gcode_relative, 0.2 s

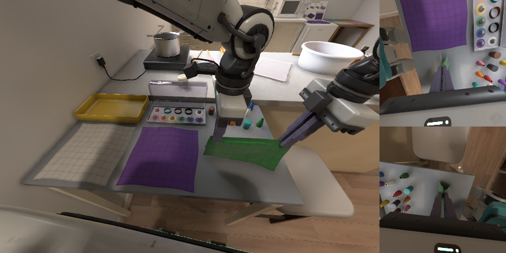R 413 -229 116, -2 14 -99, -99 -10 0, 8. L 395 -29 118, 0 -1 -100, 100 9 0, 4. Base. Head 10 48. Camera 148 14 425, 66 12 -74, 17 -98 0

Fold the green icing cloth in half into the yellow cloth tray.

T1 G91 G1 X-0.2 Y-0.1 Z24.8 A0.0 B0.0 C0.0 S5.1
T2 G91 G1 X0.5 Y-0.2 Z25.0 A0.0 B0.0 C0.0 S5.3
